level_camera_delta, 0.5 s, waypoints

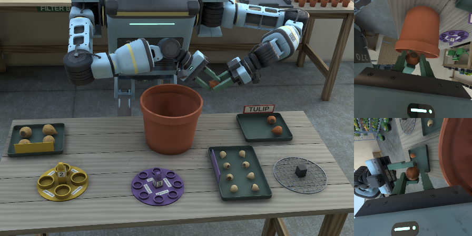R 173 795 1357, 79 60 -5, -61 79 -9, 35. L 184 803 1355, -81 57 -12, 14 -1 -99, 35. Base. Camera 1780, 3 58 82, 100 -5 0

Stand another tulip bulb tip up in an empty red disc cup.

R500500500500500500495 L500499500500500500512 B500500500
